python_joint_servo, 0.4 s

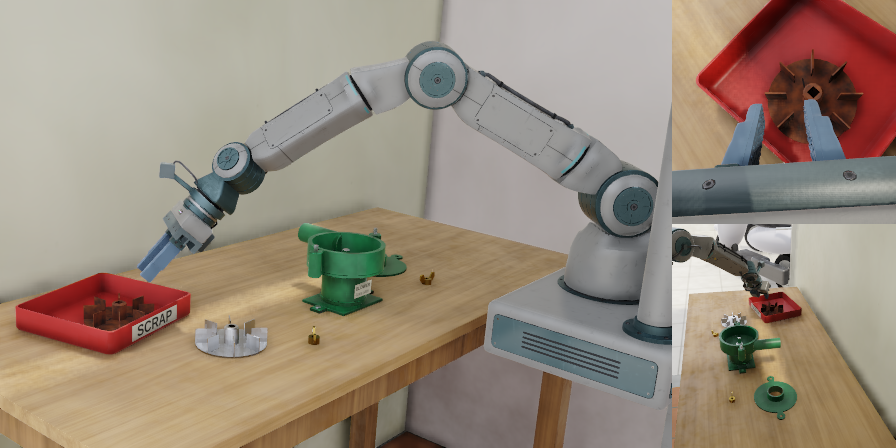R joints -43 55 -4 71 48 20 123, 624 541 103, 34 56 -75, 85 -53 -1, 33. Torso joints 486. Base. Camera -473 1437 574, 60 -76 -26, -77 -63 6
arm.servo_j([-0.748, 0.961, -0.078, 1.232, 0.832, 0.352, 2.149])
arm.gripper.move(0.033)
torso.move(0.486)
base.move(0.000, 0.000, 0.000)

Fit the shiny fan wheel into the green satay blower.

arm.servo_j([-0.610, 0.767, 0.208, 1.638, 0.920, 0.113, 1.918])
